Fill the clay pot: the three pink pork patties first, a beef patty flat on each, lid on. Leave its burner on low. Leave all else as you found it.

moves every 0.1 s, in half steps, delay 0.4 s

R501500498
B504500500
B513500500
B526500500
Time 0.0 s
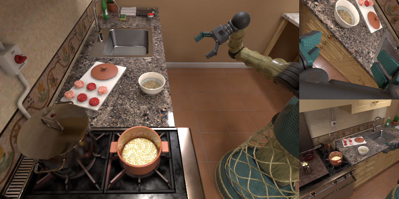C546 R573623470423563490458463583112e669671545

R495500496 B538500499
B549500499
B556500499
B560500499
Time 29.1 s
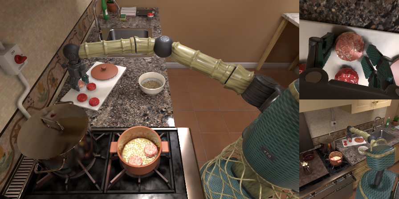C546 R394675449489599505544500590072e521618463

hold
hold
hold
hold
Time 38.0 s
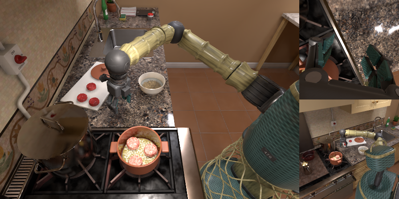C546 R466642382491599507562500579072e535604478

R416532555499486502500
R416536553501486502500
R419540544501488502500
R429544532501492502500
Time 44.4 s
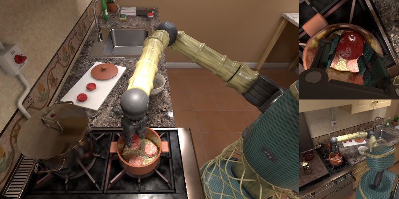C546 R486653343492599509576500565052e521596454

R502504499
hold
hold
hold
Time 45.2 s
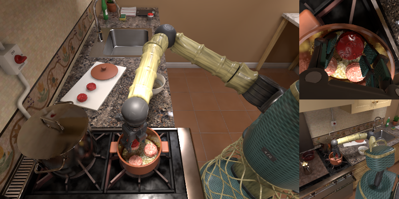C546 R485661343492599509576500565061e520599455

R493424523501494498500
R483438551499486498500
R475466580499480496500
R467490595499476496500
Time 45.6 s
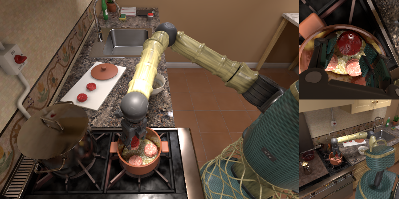C546 R486653343492599509576500565061e521597455

R460500597497476495500e533538567
R458502596498474493500e531540561
R453504595500474494500e527536551
R447506591499474496500
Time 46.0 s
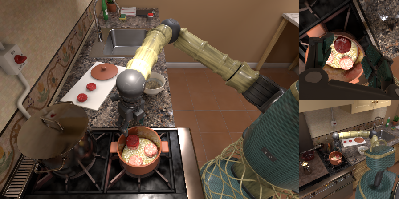C546 R482640353493599508570499572072e526595462

R443510586499474496500
R437512582499472496500
R431514576499470496500
R426516573499470496500
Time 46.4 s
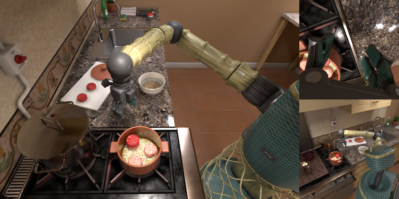C546 R473640374497600505554498584072e533604476

R423520566499472496500
R418522562499472496500e483512485
R414522555499470496500
R411522550499470496500
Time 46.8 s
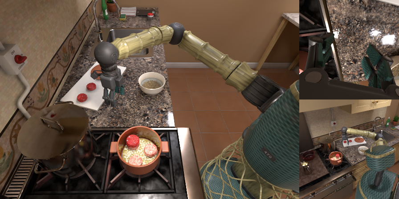C546 R459643393500600503535497594072e536608481

R409518543499472498500
R406518538499474498500
R403520533499474498500
R403526529501476498500
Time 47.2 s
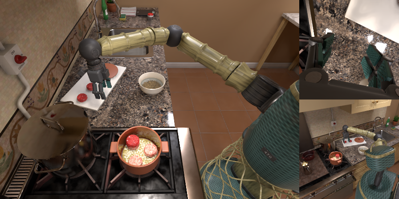C546 R441648407505600502514498599072e533610478

R407534522501480498500
R420536513500486500500
R442534507
R466526503503498503500
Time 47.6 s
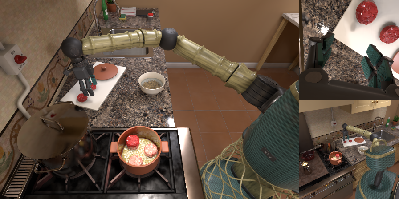C546 R421652417509600501493500600072e525609467

R485514500
R495502495
hold
hold
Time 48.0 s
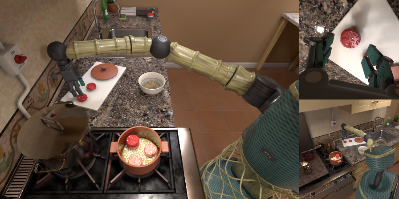C546 R404660421511599501482501598072e514612450

hold
hold
hold
R503496497
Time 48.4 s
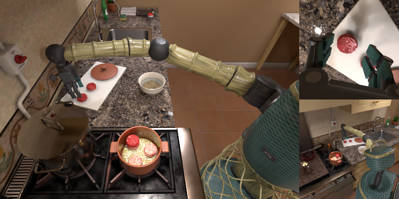C546 R402662421510599502482500598072e513613447

hold
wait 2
R501514496
R501530496
R501542496
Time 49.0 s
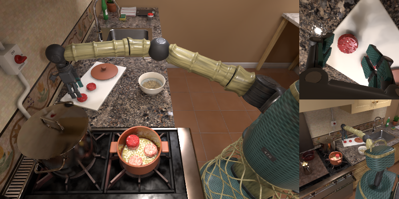C546 R402662421510599502482500598072e513612447

R501544498
R502538499
R502528499
R502516499
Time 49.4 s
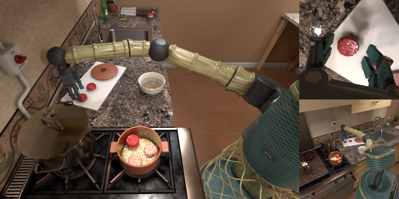C546 R402666420510599502482500598072e513614448

hold
hold
R501496498500500500478
hold
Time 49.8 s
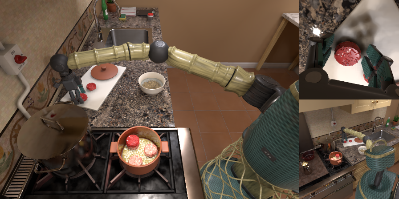C546 R402674420510599502482500598072e513617449

hold
hold
hold
hold
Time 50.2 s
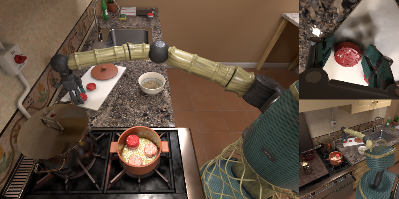C546 R402674420510599502482500598068e513617449

R502482499
R503462497
R509436496
R522418496
R552422492e528474549
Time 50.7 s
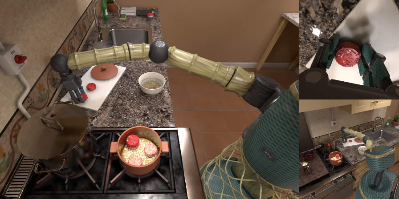C546 R402674420510599502482500598052e513617449

R579440487e546488579
R594458485e549492584
R599466480
R601468472
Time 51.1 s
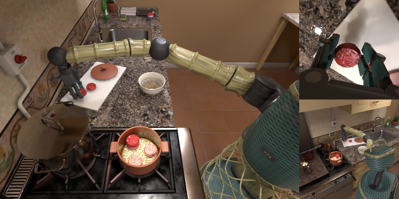C546 R404662420510599502482500598052e515612450

R601468466
R598470461
R597472457
R592474453
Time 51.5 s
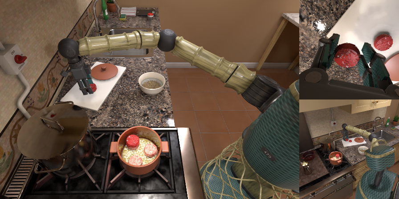C546 R422652417509600503482499598052e525610468

R591474451
R589476444
R584476436e508500508
R580476431
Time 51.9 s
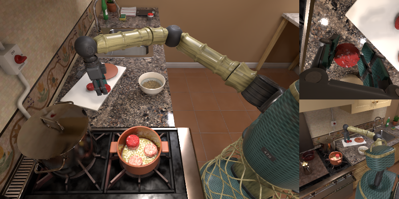C546 R443646409509600503482499598052e534610479

R577480426
R574482423
R569486418
R564490412499500498500
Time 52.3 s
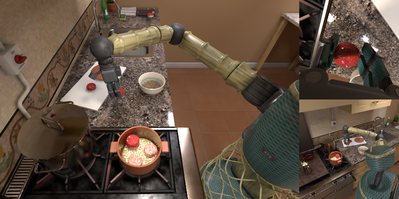C546 R462640398509600502482499598052e537609483

R559496409e473482461
R553500407e469480454
R548506403e467476447
R545508400e466476443
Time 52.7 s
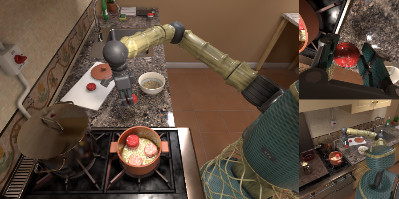C546 R478637382509600503482499598052e536606480

R541510399e465476438
R533516405e466480436
R528522416e469488441
R520522437
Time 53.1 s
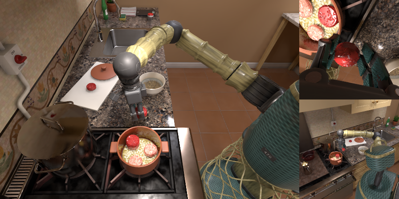C546 R490637362510600503482499598052e530601471

R511516460
R505508481
R502502494
R501500498
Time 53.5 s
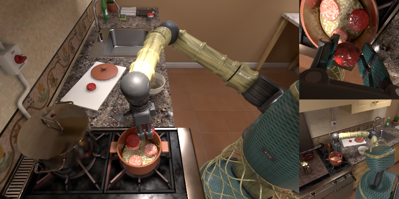C546 R497641342510599503482499598052e523596457

hold
hold
hold
hold
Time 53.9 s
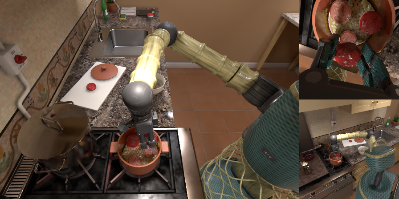C546 R499643337510599502482500598052e521596453

R500500500
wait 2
R502498501
hold
R502508499
R504522499
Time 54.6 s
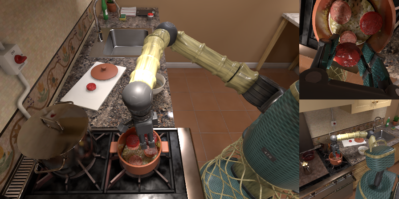C546 R499643337510599502482500598052e521596453

R506540500
R508554500
R506554500
R504546499
R502536501e495520503
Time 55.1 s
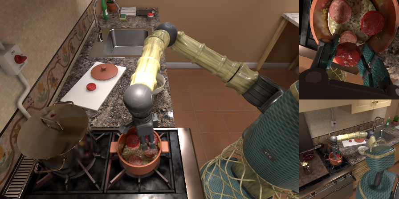C546 R499646337510599502482500598052e521597454

R500528500e496518501
R501520498500500500509
hold
R502500499
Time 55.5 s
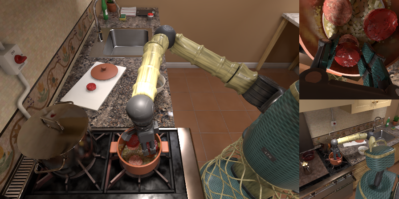C546 R500657337510599502482500598052e520600454

hold
hold
hold
R501480498
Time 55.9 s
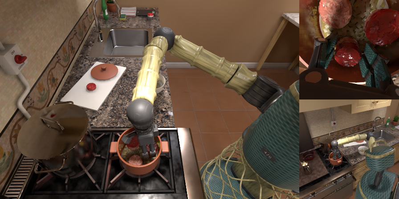C546 R500661337510599502482500598061e519603454

R501456498
R498430499
R495418505500500500511
R483424531499496502500e515488521
R472444563499492502500
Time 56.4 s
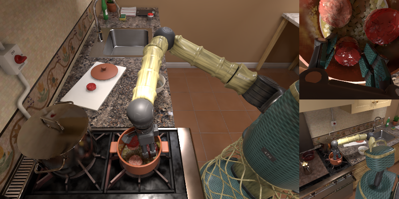C546 R500660337510599502482500598061e519602454

R461470589497488503500
R457492600499486504500
R455502600499486504500
R452502597498486506500
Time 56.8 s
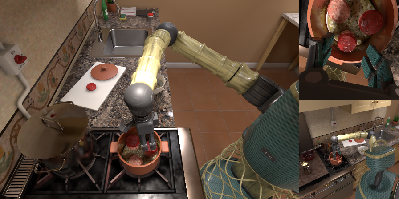C546 R499644340509600502481500598072e522597456

R450504596498486506500e537534560
R448506596498486506500e533538553
R444510594498486506500
R440512593498486506500
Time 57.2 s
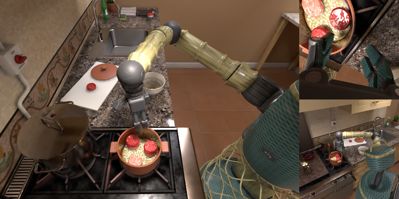C546 R489640360507600500471502596072e530602471

R440514589498486506500
R438514587498484506500
R434516585498484506500
R431516584500486506500
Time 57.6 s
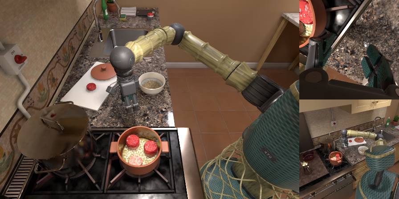C546 R477642381503600499461502592072e537609483

R429516582500486506500
R428516579498484508500e507518510
R426516579498484508500e501518504
R422518578498486508500
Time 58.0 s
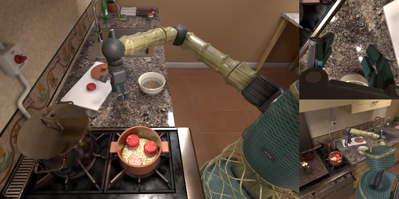C546 R463645401500600497451503587072e543614490

R419516573498486506500
R418516570500486506500
R416516568500486508500
R418518564498486508500
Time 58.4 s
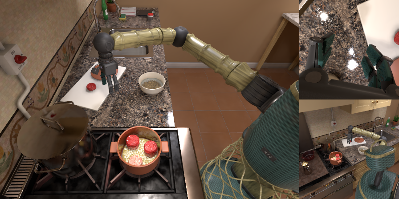C546 R448648419497600495441502581072e545618492

R422526555498488506500
R431534547500492506500
R450534530
R473528515
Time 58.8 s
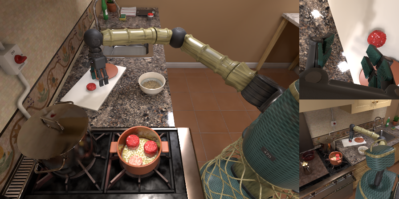C546 R430653436494600492433502574072e542618489

R489512501
hold
hold
R505496489
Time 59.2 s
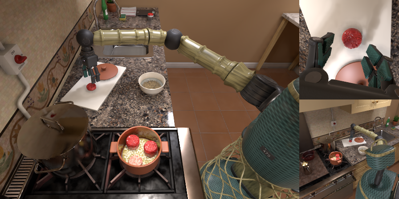C546 R415660448493599490428501569072e536617483

hold
hold
R504496493
R505498491
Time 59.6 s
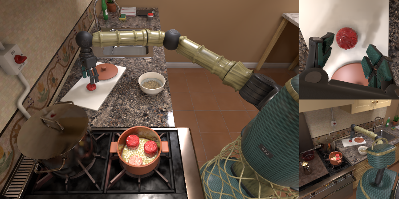C546 R413662449492599491428500569072e535617483

hold
R502500494
hold
hold
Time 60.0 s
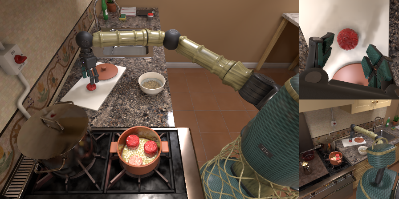C546 R413662448491599491428500569072e536617483

R501506502
R502518501
R502534499
R502544499
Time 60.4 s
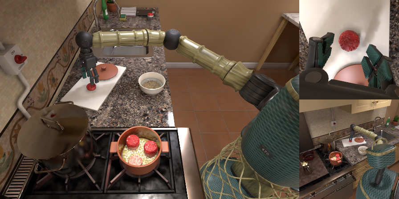C546 R414661446491599491428500569072e535617483

R502550501
R502544501
R500534500
R500520500
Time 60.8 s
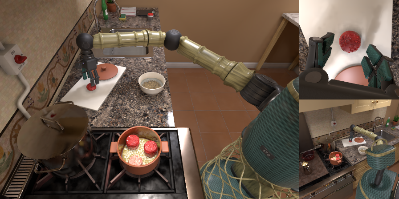C546 R414664446491599491428500569072e536618483

hold
hold
R503498497500500500479
hold
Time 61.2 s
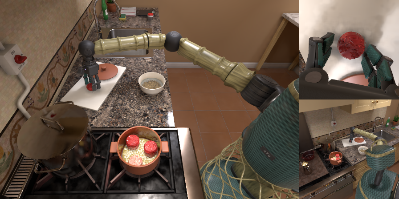C546 R414673446491599491428500569072e536621484

hold
hold
hold
hold
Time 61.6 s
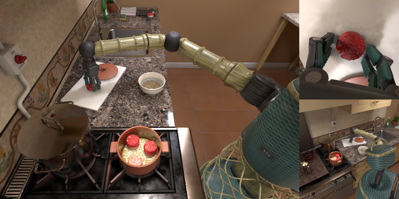C546 R414675446491599491428500569070e536621484

R501484496
R503464497
R508436492e499494498
R518418482500498500500
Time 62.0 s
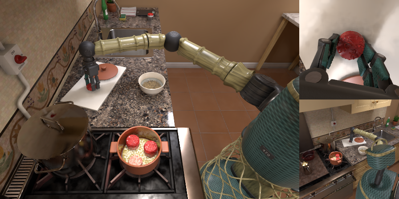C546 R414674446491599491428500569053e536621484

R537424458500494500500
R558440435500492500500
R567456423500492500500
R571464418501492498500
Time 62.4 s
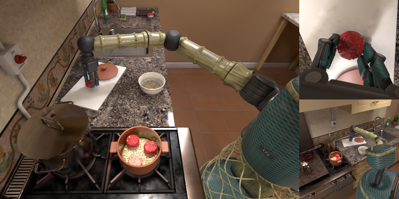C546 R415665446491599491428500569052e536619484

R572472414501490498500
R568474415501490498500
R565474417499492498500
R565476417499492498500
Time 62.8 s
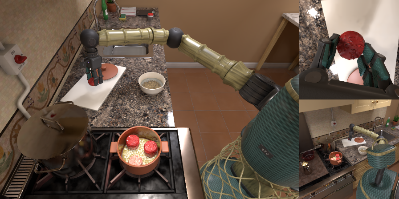C546 R427652433491599491424499565052e540616487

R563480418498490499500e501504502
R561482417498490499500e495504496
R556484418499490498500
R554484418499490498500
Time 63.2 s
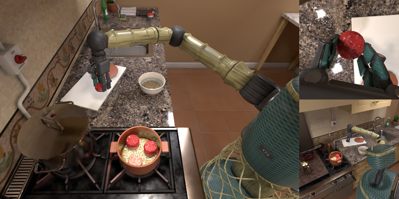C546 R441646415492599491420499560052e541615488

R554486420499492498500
R553486415499492498500
R555484407498490499500
R557484402498490499500
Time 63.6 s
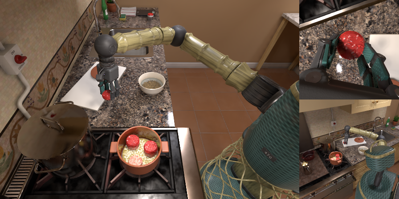C546 R455641395492599491416499554052e540614487

R554488403498490499500e472482461
R549492406500490500500e469484456
R545500407501490498500
R544504402499490498500
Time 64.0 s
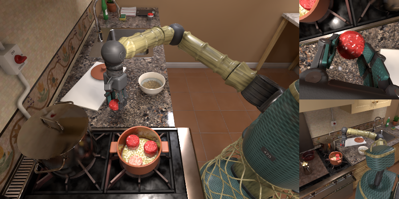C546 R466638377493599490412499548052e536609482

R547506399498490499500
R544508402500492500500
R538514409500492500500e467488441
R534520416498492499500
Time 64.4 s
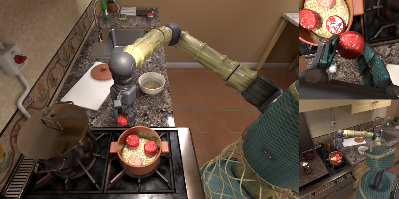C546 R477637356495599489409500542052e530604472

R524522438
R515516463498498499500
R507508483
hold
